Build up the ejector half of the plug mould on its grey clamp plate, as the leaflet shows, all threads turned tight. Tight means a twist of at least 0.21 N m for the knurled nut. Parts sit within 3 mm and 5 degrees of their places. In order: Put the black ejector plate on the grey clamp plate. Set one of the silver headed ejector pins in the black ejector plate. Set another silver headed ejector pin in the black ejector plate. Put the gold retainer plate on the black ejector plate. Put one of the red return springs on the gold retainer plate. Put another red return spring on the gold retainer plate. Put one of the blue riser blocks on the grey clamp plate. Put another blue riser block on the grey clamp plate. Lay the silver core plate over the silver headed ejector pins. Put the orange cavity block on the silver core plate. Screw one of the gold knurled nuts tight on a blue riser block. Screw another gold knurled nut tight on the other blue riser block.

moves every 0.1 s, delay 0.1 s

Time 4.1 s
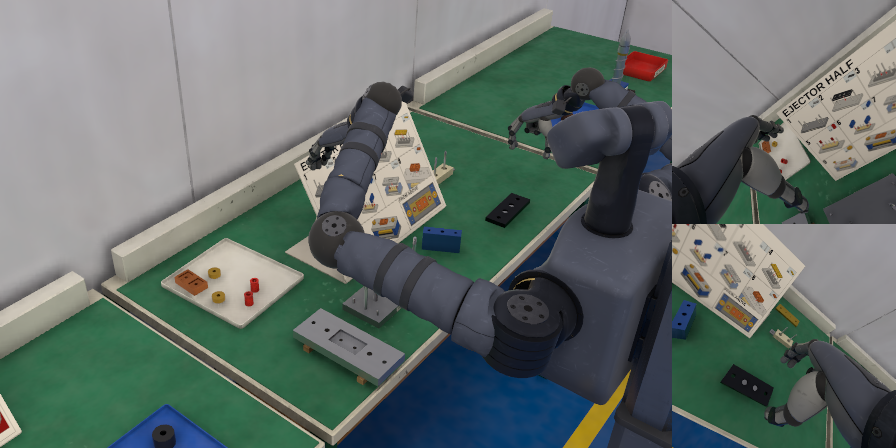C535 R621732667500600500421500562072t515503624i523591625m506591625r490540566l479539560e702708607 L506705597500600500577500436096t515512623i521394624m504394625r487393622l472396602e502687509

R487548506e497504502
R491549502e499505500
R494550501501499501500e499505500
R496548500e499501501
R498541500
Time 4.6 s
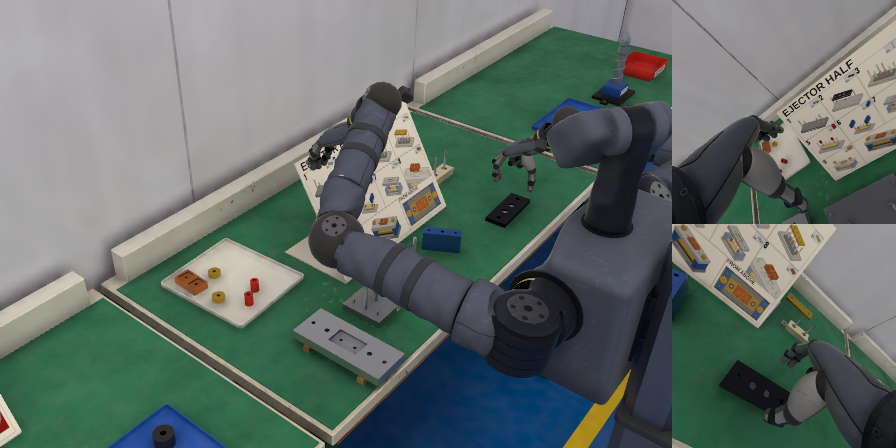C535 R615759670499600500420499560074t515502625i524591626m506591625r490540566l479539560e700708609 L506705597500600500577500436096t515512623i521394624m504394625r487393622l472396602e502687509

R500531499
R500518499
R500507499
hold
hold
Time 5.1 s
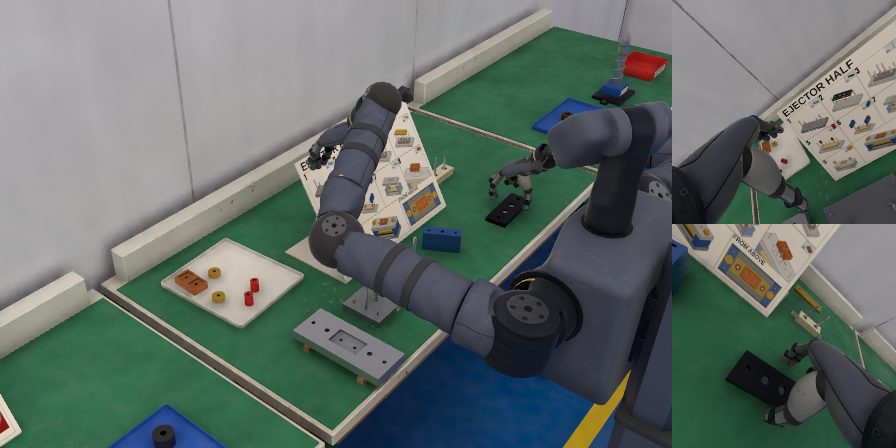C535 R615770670499600501420499560074t515502625i524591626m506591625r490540566l479539560e699707610 L506705597500600500577500436096t515512623i521394624m504394625r487393622l472396602e502687509

hold
R499507500
R498514500e496501503
R499514500e497499503
R500510500e497497503
R501507499e499499501
